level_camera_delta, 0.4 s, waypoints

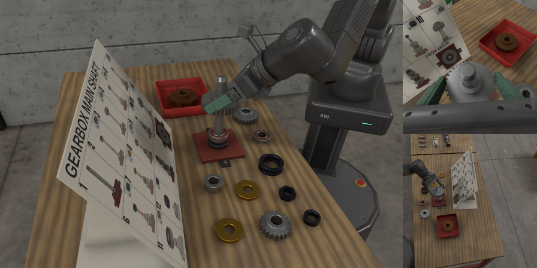R 50 390 637, -63 71 32, 45 0 89, 89. Base. Camera 537, 1 61 79, 100 -2 0

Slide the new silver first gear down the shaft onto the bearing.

R501569500500500500490 B500500500
